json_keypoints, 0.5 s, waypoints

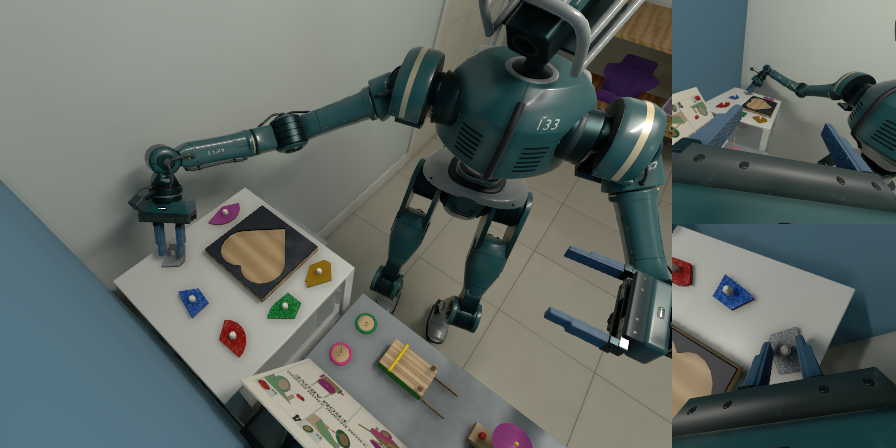R 545 -596 907, 53 23 -82, 39 -92 0, 32. L 435 135 1155, -15 -99 -7, -99 15 4, 110. Base. Camera 814 -81 1619, -56 -23 -79, -42 91 3
{"right": {"points": [481.9, -623.2, 1005.2, 535.1, -572.0, 907.1, 555.5, -619.7, 907.0]}, "left": {"points": [454.0, 253.0, 1163.4, 371.3, 144.6, 1157.4, 499.7, 124.8, 1152.8]}, "base": [0.0, 0.0, 0.000]}

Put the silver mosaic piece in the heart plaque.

{"right": {"points": [481.7, -623.2, 1005.5, 541.2, -586.6, 907.4, 549.1, -605.0, 907.3]}, "left": {"points": [454.0, 253.1, 1163.4, 371.3, 144.7, 1157.3, 499.7, 125.0, 1152.7]}, "base": [0.4, 0.0, 0.000]}
